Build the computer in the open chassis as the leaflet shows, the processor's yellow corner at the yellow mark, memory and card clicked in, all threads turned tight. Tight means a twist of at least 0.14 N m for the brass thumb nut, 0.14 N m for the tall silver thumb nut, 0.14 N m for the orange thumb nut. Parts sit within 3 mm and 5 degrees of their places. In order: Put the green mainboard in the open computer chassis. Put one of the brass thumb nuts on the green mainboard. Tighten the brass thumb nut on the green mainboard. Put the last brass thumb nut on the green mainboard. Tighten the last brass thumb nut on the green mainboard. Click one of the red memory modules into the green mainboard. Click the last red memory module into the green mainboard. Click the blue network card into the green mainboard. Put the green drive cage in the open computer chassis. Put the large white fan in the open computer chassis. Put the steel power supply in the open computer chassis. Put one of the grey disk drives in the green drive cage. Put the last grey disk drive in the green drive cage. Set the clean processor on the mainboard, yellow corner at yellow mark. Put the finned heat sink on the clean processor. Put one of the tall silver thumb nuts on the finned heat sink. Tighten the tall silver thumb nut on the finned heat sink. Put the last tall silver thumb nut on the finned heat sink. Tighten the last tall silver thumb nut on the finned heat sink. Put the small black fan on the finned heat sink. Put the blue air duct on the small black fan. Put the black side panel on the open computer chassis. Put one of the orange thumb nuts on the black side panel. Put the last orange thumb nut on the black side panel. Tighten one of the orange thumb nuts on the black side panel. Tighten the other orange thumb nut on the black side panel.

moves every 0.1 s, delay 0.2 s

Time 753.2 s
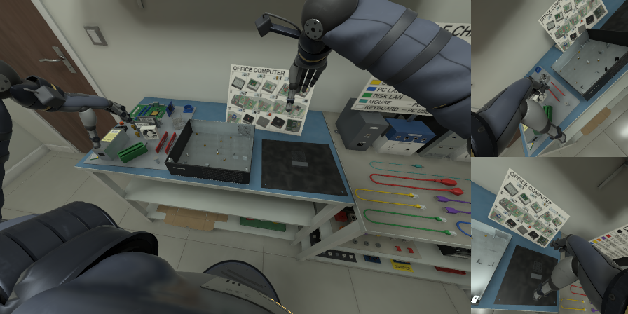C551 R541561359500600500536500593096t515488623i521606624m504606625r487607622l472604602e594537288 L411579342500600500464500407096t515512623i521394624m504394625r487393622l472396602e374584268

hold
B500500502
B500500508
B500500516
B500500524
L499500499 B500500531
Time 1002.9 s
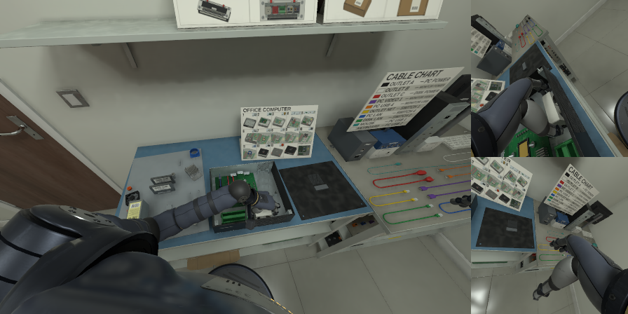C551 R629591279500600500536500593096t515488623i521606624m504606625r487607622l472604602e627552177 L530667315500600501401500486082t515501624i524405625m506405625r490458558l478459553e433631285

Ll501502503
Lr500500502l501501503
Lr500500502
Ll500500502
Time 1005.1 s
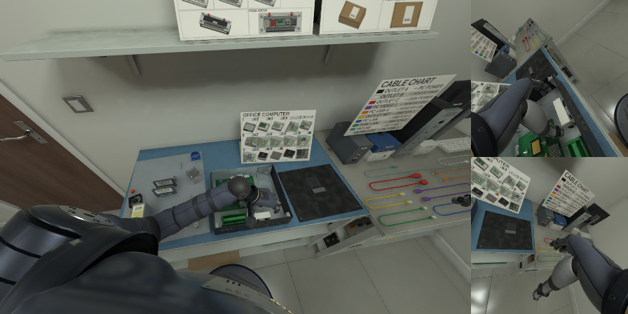C551 R629590279500600500536500593096t515488623i521606624m504606625r487607622l472604602e627550177 L530661315500600501401500486082t515502624i524405625m506405625r490460566l479461560e434630286

R500497500
R500500500
hold
hold
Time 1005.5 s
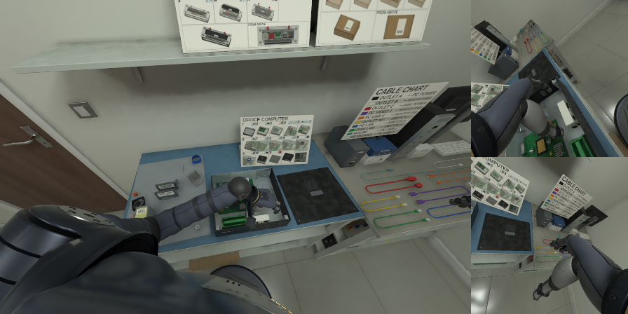C551 R629592279500600500536500593096t515488623i521606624m504606625r487607622l472604602e627552177 L530663315499600501401500486082t515502624i524405625m506405625r490460566l479461560e434631285

hold
Le496497506
Le491492517
Le489487524
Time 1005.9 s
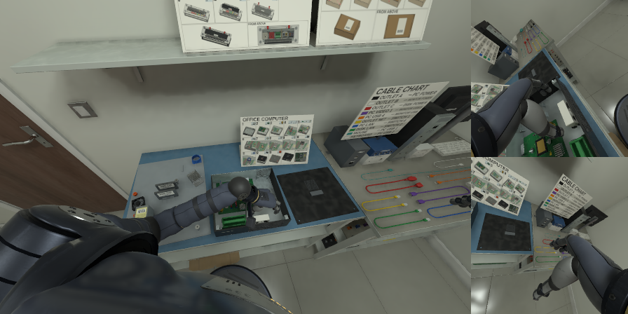C551 R629591279500600500536500593096t515488623i521606624m504606625r487607622l472604602e627552177 L530663315500600501401500486082t515502624i524405625m506405625r490460566l479461560e433630286

Le489485526
Le491486522
hold
hold
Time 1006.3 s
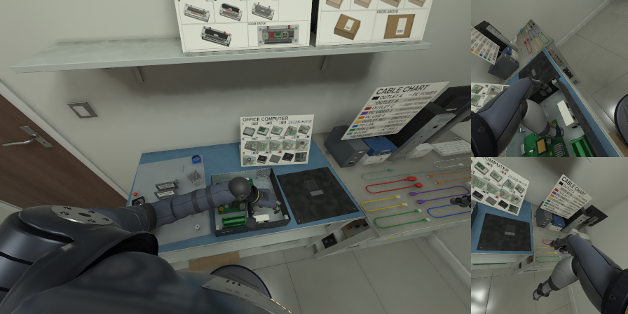C551 R629591279500600500536500593096t515488623i521606624m504606625r487607622l472604602e627552177 L530663315499600501401500486082t515502624i524405625m506405625r490460566l479461560e429625296

hold
hold
hold
L495500503500496499500t500494500i500506500m500505500
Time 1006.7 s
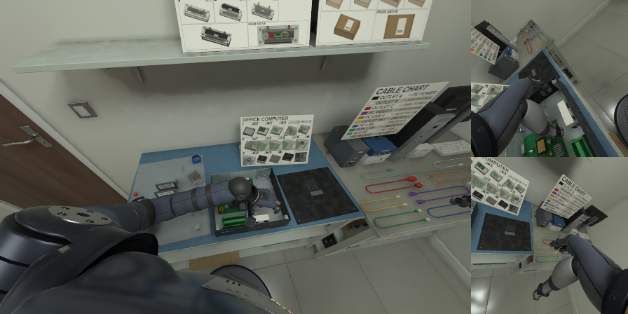C551 R629591279500600500536500593096t515488623i521606624m504606625r487607622l472604602e627552177 L530663315500600501401500486082t515502624i524405625m506405625r490460566l479461560e428624297

L490501506500490499500
L481502510501483499500t500494500i500506500m500505500
L472502514501477498500t500495500
L463503518501471497500t501484500i499508500m500508499r500500498l500500498
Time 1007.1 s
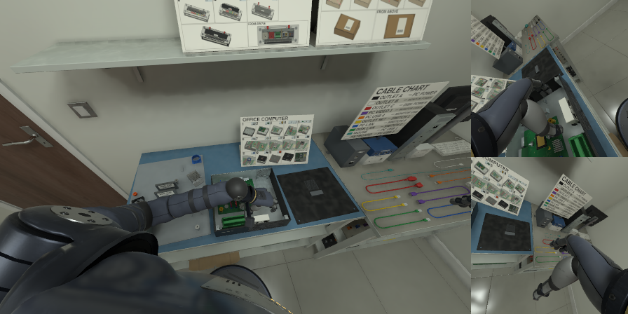C551 R629591279500600500536500593096t515488623i521606624m504606625r487607622l472604602e627552177 L525663317501600501404501472072t515497624i524411625m506410625r490460566l479461560e424625293

L457503521502466497500t500494500i500503500m500503500r499500500l501500500
L454504521502465497500t500503500i500499500m500500501r500500501
L452504519503465498500m500497501l500500501
L451504516503466499500m500498500
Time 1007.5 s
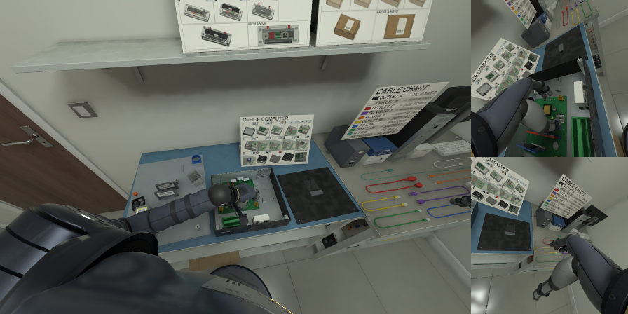C551 R629591279500600500536500593096t515488623i521606624m504606625r487607622l472604602e627552177 L508664326505600504428506431060t515489624i524415625m506414625r490460566l479461559e413626278

L451504514503466499500t500502500e491501462
L450503512503467499500
L449504510504468500500
L449504507504468500500
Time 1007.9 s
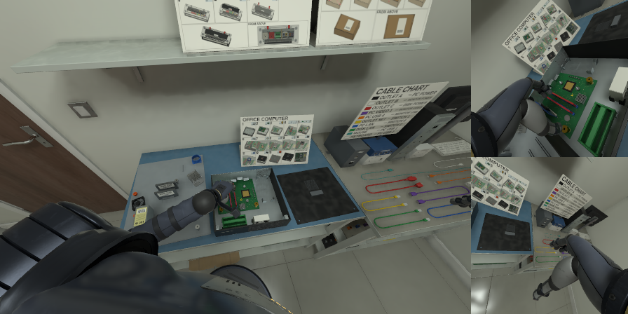C551 R629591279500600500536500593096t515488623i521606624m504606625r487607622l472604602e627552177 L486666332504599510470511405067t515494624i524413625m506412625r490460566l479461560e408626262

L449504505503468501500
L449504502503468501500e508502472
L449504500503469501500
L449504497503469502500
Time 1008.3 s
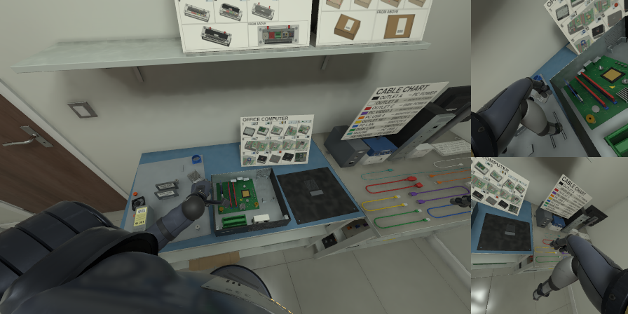C551 R629591279500600500536500593096t515488623i521606624m504606625r487607622l472604602e627552177 L464667335498599515517516403067t515495624i524413625m506412625r490460566l479461560e410626247

L449504494502469502500
L450504492502469502500e516503482
L451504490502469502500e516503487
L451504487502468503500e518504489
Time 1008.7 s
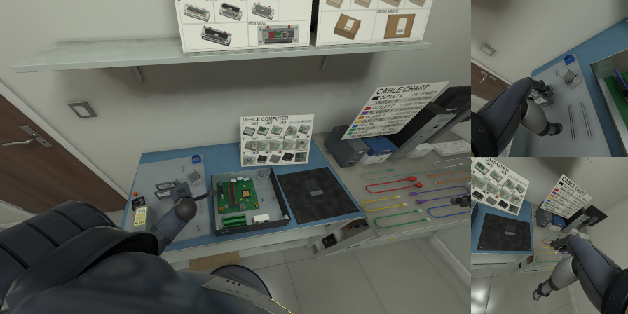C551 R629591279500600500536500593096t515488623i521606624m504606625r487607622l472604602e627552177 L441668333489598516558520421067t515495624i524413625m506412625r490460566l479461560e415627237

L452504484501468503500e516505493
L453504481501468503500e505503501
L454504480501467504500e504503504
L455504478501466504500e512506504
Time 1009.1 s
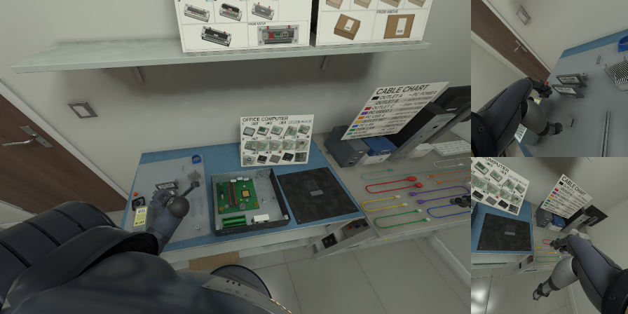C551 R629591279500600500536500593096t515488623i521606624m504606625r487607622l472604602e627552177 L420670326479597511587524456067t515495624i524413625m506412625r490460566l479461560e420628234

L458505476500466503500e517508505
L465505476499469503500e516508507
L472504479499473503500e513506508
L480503485499481502500
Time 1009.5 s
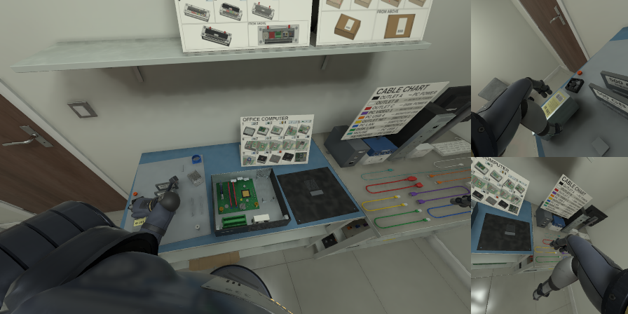C551 R629591279500600500536500593096t515488623i521606624m504606625r487607622l472604602e627552177 L401671315471596500596529502067t515495624i524413625m506412625r490460566l479461560e425630236

L488502490499488501500
L494501495499494500500
hold
hold
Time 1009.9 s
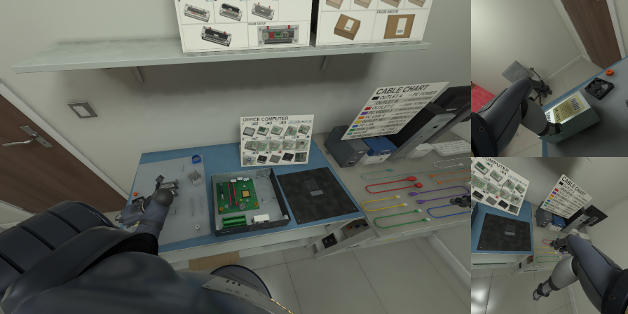C551 R629591279500600500536500593096t515488623i521606624m504606625r487607622l472604602e627552177 L395672310470595493593531521067t515495624i524413625m506412625r490460566l479461560e428632238

hold
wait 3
L500502500
L500505500
L501512500
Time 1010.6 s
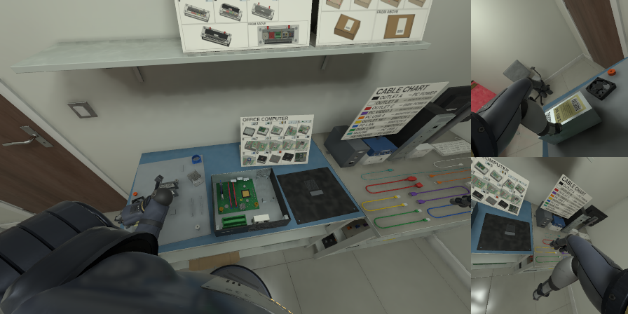C551 R629591279500600500536500593096t515488623i521606624m504606625r487607622l472604602e627552177 L395672310470595493593531521067t515495624i524413625m506412625r490460566l479461560e428632238

L501518500
L500521500
L500520500
L500515500
